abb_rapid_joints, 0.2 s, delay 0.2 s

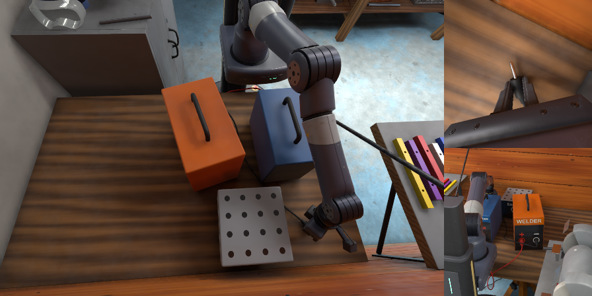R joints -9 83 26 0 60 -29, 759 110 18, 18 3 -98, 60 -79 9, 20. Torso joints 402. Base. Camera 752 -207 732, -40 7 -91, 11 99 3
MoveAbsJ [-8.9,82.9,26.3,0.3,60.1,-28.8], vmax, fine, tool0;
g_MoveTo 20.4;
Set_torso [401.5];
Set_base [0.0,0.0,0.0];

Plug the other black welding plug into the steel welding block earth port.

MoveAbsJ [-9.0,78.3,35.1,3.2,58.9,-42.4], vmax, fine, tool0;
g_MoveTo 0.0;
